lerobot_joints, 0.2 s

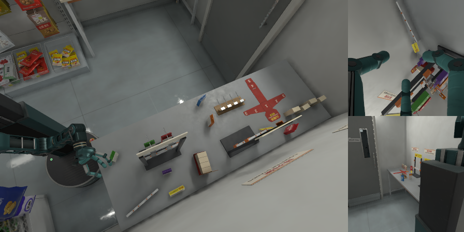R joints -78 14 112 -84 -94 -71, 377 376 210, 80 37 -46, -56 75 -36, 67, tips 0 -42 152, 36 21 152, -36 21 152. Torso joints 673. Base. Camera 586 603 1226, -28 22 -94, 47 88 7
{"j1.pos": -78.0, "j2.pos": 14.3, "j3.pos": 111.8, "j4.pos": -83.9, "j5.pos": -93.7, "j6.pos": -71.5, "grip.pos": 46, "thumb_x.pos": 0.0, "thumb_y.pos": -42.0, "thumb_z.pos": 152.4, "index_x.pos": 36.3, "index_y.pos": 20.9, "index_z.pos": 152.2, "middle_x.pos": -36.4, "middle_y.pos": 21.0, "middle_z.pos": 152.2, "t1.pos": 672.9, "forward.pos": 0.0, "left.pos": 0.0, "turn_left.pos": 0.0}

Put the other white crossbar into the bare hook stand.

{"j1.pos": -78.1, "j2.pos": 14.2, "j3.pos": 111.9, "j4.pos": -83.8, "j5.pos": -93.5, "j6.pos": -71.5, "grip.pos": 45, "thumb_x.pos": 0.0, "thumb_y.pos": -42.1, "thumb_z.pos": 152.4, "index_x.pos": 36.4, "index_y.pos": 21.1, "index_z.pos": 152.1, "middle_x.pos": -36.5, "middle_y.pos": 21.2, "middle_z.pos": 152.2, "t1.pos": 672.9, "forward.pos": 60.9, "left.pos": 1.7, "turn_left.pos": 3.4}
